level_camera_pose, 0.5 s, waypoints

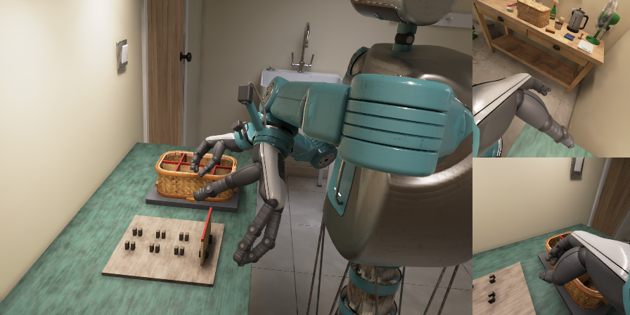R -70 480 1040, -53 76 -37, -59 -2 81, 23, tips 16 28 125, 21 65 126, 5 65 126. L -1 325 520, -75 62 -24, -56 -38 74, 96, tips 15 12 123, 21 -106 124, 4 -106 125. Base. Camera 623, 3 39 92, 100 -7 0
R482620510447576463441498581023t500500500i500500500m500500500 L500581380425562476444462574096t500500500i500500500m500500500 B500500500

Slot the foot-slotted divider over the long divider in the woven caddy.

R489621485479578441405499531023
